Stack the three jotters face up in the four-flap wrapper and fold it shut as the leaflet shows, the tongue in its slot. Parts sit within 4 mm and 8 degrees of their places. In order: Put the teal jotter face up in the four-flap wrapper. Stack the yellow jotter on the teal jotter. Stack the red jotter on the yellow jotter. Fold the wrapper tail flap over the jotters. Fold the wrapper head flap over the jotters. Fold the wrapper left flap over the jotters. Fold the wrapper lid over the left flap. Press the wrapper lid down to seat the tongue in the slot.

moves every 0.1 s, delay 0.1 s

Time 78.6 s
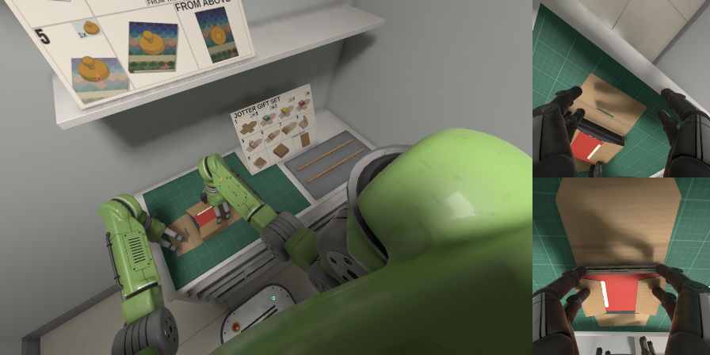C555 R449691341485598489559500419096t518444646i518556647m482555646r482443647e513630292 L407686310503600504407501537111t519564647i518436647m482436647r482564647e440634239

L491504492504528498500
L491504492504526498500
Rr500504500 L493503494503520498500
L496502496502513499500
Rm500501500 L498500498501507500500
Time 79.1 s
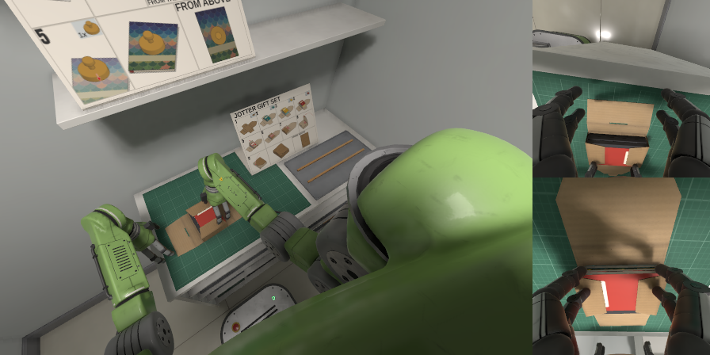C555 R449690341485598489559500419096t518444646i518556647m482555647r482444647e513630292 L402689306511599508438501578111t519564647i518436647m482436647r482564647e438634237

hold
hold
hold
R502502498 L503499500499494500500t500494500i500505500m500505500r500496500
R502501498r500502500 L505499501497487499500t500488500i500510500m500510500r500490500
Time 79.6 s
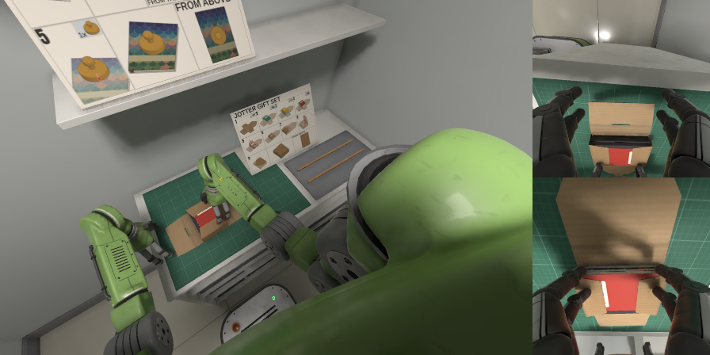C555 R449690341485598489559500419096t518444646i518556647m482556647r482445647e513630292 L402689305511599508440500580111t519564647i518437647m482436647r482563647e438634237

R502500499 L508498502496479497500t500489500i500511500m500511500r500489500
Rr500501501 L510498503496473497500t500493500i500511500m500511500r500490500
R502500501 L510498503495471497500t500496500i500511500m500511500r500489500
R503500501r500500501 L510498503494471496500t500496500i500511496m500511496r500489497
R503500502 L510497504495471497500t500494500i500510493m500510493r500490493
